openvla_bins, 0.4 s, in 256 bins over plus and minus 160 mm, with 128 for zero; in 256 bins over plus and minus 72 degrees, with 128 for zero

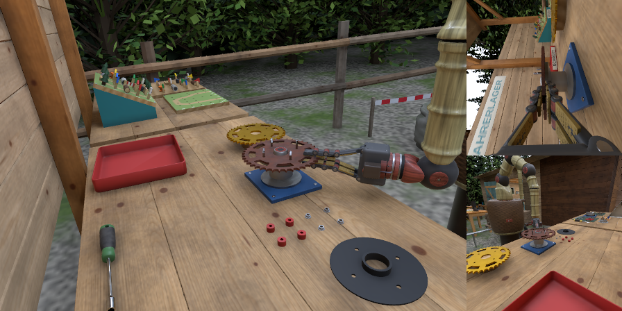R 201 3 797, -92 -12 38, 6 90 42, 6. Base. Camera 435, -8 -91 -41

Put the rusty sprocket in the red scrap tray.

129 127 128 128 128 128 0 128 128 128
